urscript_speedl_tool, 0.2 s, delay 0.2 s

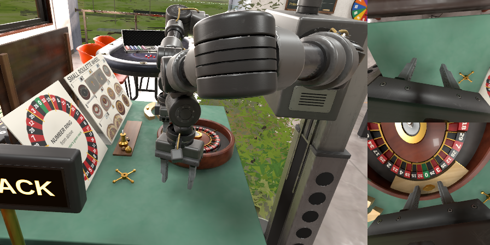R -37 490 889, 0 100 0, -1 0 -100, 44. L 12 439 540, 0 100 0, -95 0 30, 60. Base. Camera 557, 3 45 89, 100 -6 0

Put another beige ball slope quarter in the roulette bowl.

speedl(in_tool([-0.003, -0.012, -0.069, 0.00, 0.00, 0.00]), a=5) # right
rq_move(154) # right
speedl(in_tool([0.000, 0.000, 0.000, 0.00, 0.00, 0.00]), a=5) # left
rq_move(116) # left
set_base([0.000, 0.000, 0.00])
